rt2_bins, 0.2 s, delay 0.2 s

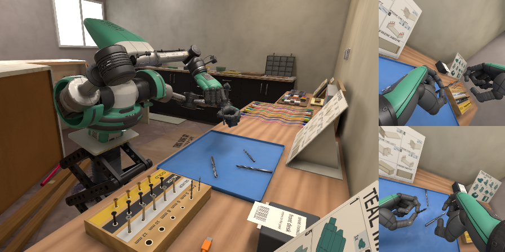R 527 66 213, 9 9 -99, 91 -40 5, 12, tips 17 28 106, 17 66 108, 6 43 74, -10 41 66, -21 39 60. L 545 115 162, -17 -98 -10, -98 17 0, 0, tips 18 -38 106, 19 -53 108, 6 -45 64, -10 -42 58, -22 -41 52. Base. Camera 862 -737 426, -46 83 -32, 87 49 4

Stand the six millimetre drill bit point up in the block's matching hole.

0 133 140 124 127 130 130 224 128 128 128 128 128 128 128 128 128 128 128 128 128 128 128 128 128 128 128 128 128 254 128 128 128 128 128 128 128 128 128 128 128 128 128 128 128 128 128 128
